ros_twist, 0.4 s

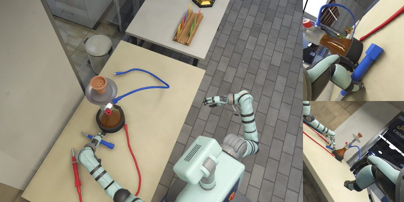R 329 -420 910, 47 33 -82, 67 47 57, 30, tips 13 18 104, 18 61 105, 3 61 105. L 696 131 779, 26 -18 -95, -29 92 -25, 40, tips 12 -13 104, 18 -66 105, 3 -66 105. Base. Camera 137 306 2260, 30 -35 -89, -75 -66 0

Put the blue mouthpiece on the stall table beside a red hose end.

right_twist: {linear: {x: 0.000, y: 0.000, z: 0.000}, angular: {x: 0.00, y: 0.00, z: 0.00}}
right_gripper: {position: 0.029}
right_thumb: {thumb_x: 0.000, thumb_y: 0.000, thumb_z: 0.000}
right_index: {index_x: 0.000, index_y: 0.000, index_z: 0.000}
right_middle: {middle_x: 0.000, middle_y: 0.000, middle_z: 0.000}
left_twist: {linear: {x: 0.000, y: 0.001, z: 0.000}, angular: {x: 0.00, y: 0.00, z: 0.00}}
left_gripper: {position: 0.030}
left_thumb: {thumb_x: 0.002, thumb_y: -0.014, thumb_z: 0.000}
left_index: {index_x: 0.000, index_y: 0.010, index_z: 0.000}
left_middle: {middle_x: 0.000, middle_y: 0.015, middle_z: 0.000}
cmd_vel: {linear: {x: 0.000, y: 0.000}, angular: {z: 0.000}}
